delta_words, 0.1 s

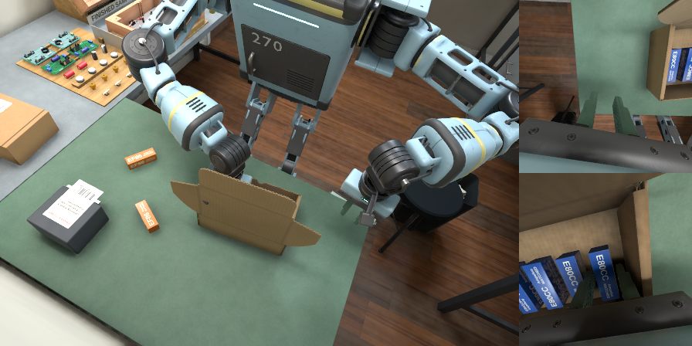R -3 752 428, 0 100 1, -95 -1 32, 35. L 297 632 339, 0 100 2, -79 -1 61, 26. Base. Camera 777, 10 82 57, 99 -12 0

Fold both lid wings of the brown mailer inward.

R left 3 up 59 near 1 cw 1 L left 3 up 7 near 16 tipaway 10 ccw 11 tipright 1 open 13 B500500500
